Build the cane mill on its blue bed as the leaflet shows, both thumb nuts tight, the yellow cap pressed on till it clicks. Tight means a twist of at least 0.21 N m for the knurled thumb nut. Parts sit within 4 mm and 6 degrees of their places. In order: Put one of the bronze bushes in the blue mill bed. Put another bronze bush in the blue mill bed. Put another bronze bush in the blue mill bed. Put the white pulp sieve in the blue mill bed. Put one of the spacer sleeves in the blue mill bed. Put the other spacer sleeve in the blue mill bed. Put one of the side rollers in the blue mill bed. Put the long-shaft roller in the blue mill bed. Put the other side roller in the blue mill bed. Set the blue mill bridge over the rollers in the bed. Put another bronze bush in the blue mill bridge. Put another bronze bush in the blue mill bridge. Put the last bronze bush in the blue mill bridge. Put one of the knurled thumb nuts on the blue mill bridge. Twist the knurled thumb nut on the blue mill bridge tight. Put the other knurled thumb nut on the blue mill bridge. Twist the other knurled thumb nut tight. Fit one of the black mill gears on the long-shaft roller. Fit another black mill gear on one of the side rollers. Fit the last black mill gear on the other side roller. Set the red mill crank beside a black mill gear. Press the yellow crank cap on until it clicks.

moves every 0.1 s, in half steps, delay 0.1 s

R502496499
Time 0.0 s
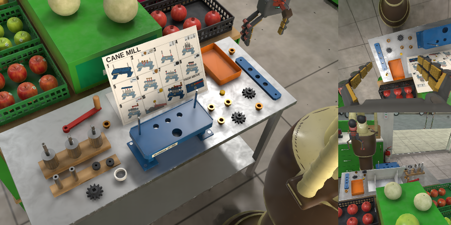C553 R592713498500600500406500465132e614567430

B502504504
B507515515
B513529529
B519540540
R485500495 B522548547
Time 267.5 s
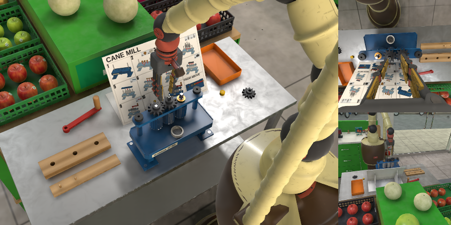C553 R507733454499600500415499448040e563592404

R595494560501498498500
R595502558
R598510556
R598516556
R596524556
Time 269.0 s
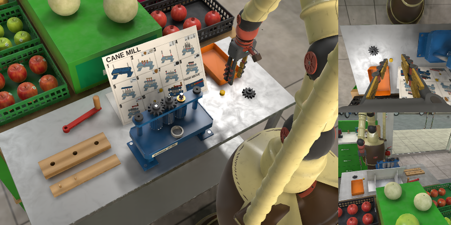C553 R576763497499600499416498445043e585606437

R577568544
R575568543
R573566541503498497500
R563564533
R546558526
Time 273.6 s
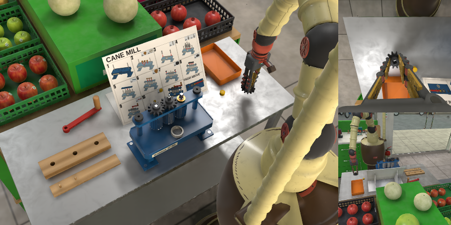C553 R596786509500600501417500444026e595626457

R430420456
R430420456498502501500
R431418459
R431416459
R432416457
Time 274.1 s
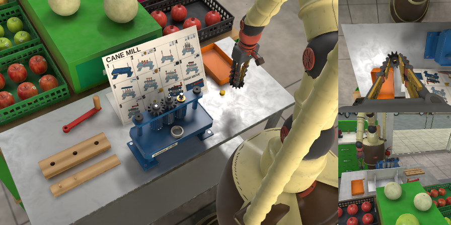C553 R578765498500600500416501446026e586609440

R430418456499502502500
R428420455
R426424453
R423432452498502499500
R417438450
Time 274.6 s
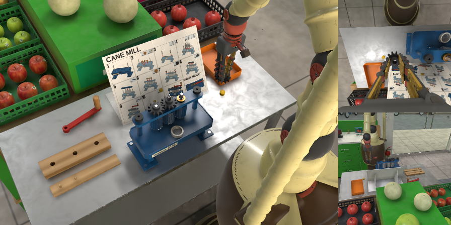C553 R559745486500600501416501446026e580596421

R413446449
R412454446499502504500
R408466443
R410478444
R421492449498502501500
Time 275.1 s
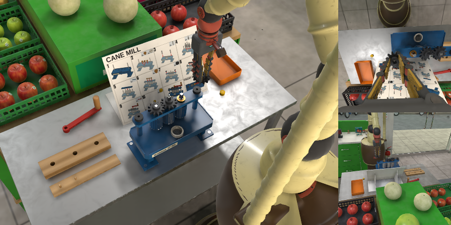C553 R538733473501600501415501448026e575590408

R437506460
R459518475
R479526487
R493528496
R499528498
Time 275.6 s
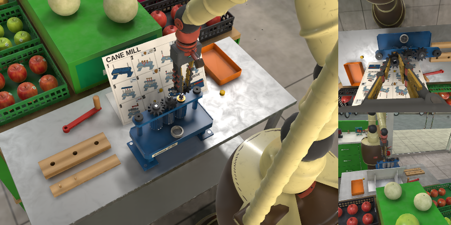C553 R520736463501600500414500449026e568592407

R502516499
R502504499
hold
hold
hold
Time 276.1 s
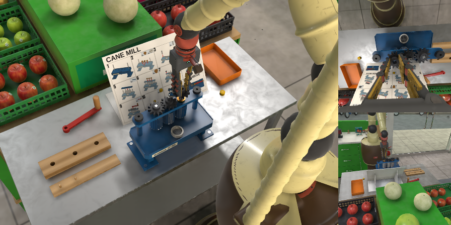C553 R520741462500600500414500449026e566594409

hold
hold
R504496501
R506496502
hold
hold
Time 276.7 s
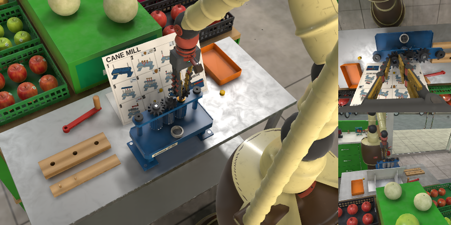C553 R520741463500600500414500449026e566594410

hold
R502496499
R502498499
R504500499
R504502499
R504504499
R502504499
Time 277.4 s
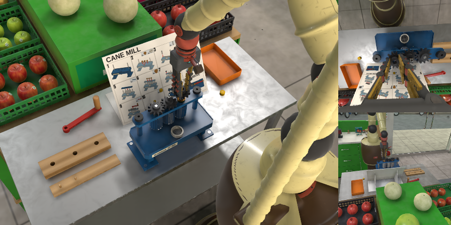C553 R520741463500600500414500449026e566594410

R502504499
R502506499
R502506499
R504506499
R504504499
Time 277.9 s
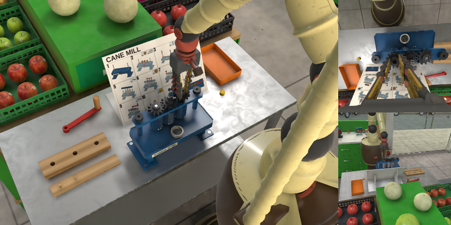C553 R520744463500600500414500449026e565595411

R502504499
R502504499
R502504499
R504504499
R504504499
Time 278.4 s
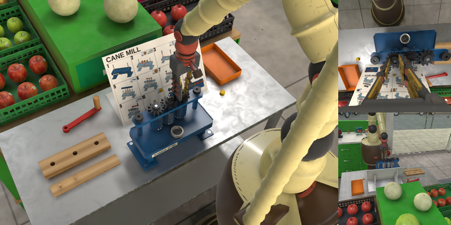C553 R520747463500600500414500449026e564596413

R502504499500500500514
R502500499
hold
hold
hold
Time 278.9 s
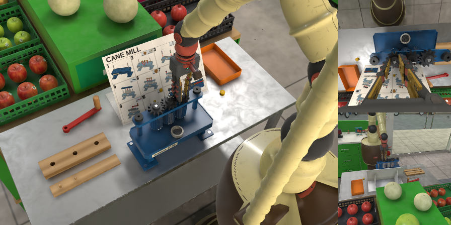C553 R520748463500600500414500449026e563597413

hold
hold
hold
hold
hold
R502466499
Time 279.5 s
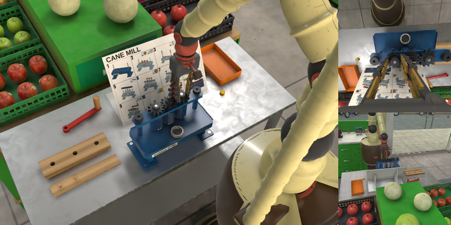C553 R520748463500600500414500449040e563597413

R496438501502502501500
R477426501502510501500
R456438501500518500500
R431458507498526499500
R417482506498532499500
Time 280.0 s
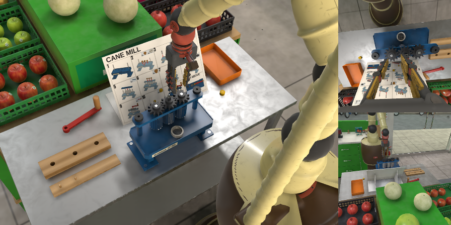C553 R515735463500600501411500455040e566592408

R410504509500536500500
R410518507499536502500
R413532505499536502500
R413542505501536502500
R415550504501534502500
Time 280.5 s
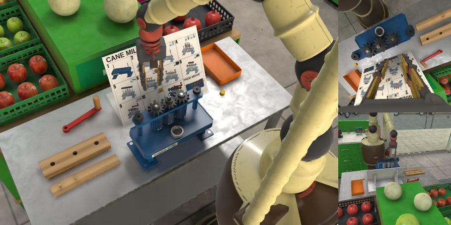C553 R491737465501600500401501486040e551599413

R417554504501532502500
R419558505501532502500
R419558507501532504500
R419558507501532504500
R419558505501532502500
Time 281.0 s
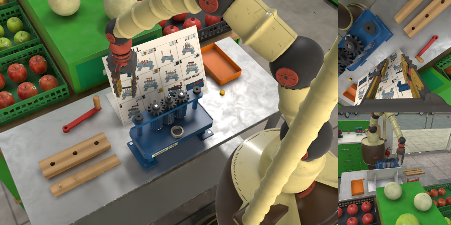C553 R467752466501600500401501517040e532615420

R421560506501532502500
R421560506501532502500
R421560506501532504500
R421560506501532504500
R419560505501532502500
